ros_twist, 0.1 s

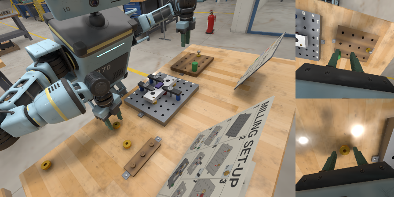R 374 -212 32, 0 1 -100, -18 98 1, 52. L 379 343 168, -1 0 -100, -2 100 0, 34. Base. Camera 812 -376 508, -58 49 -65, 73 66 -15

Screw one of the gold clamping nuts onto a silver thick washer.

right_twist: {linear: {x: -0.001, y: 0.002, z: -0.036}, angular: {x: 0.00, y: 0.00, z: 0.00}}
right_gripper: {position: 0.052}
left_twist: {linear: {x: 0.000, y: 0.000, z: 0.000}, angular: {x: 0.00, y: 0.00, z: 0.00}}
left_gripper: {position: 0.034}
cmd_vel: {linear: {x: 0.000, y: 0.000}, angular: {z: 0.00}}
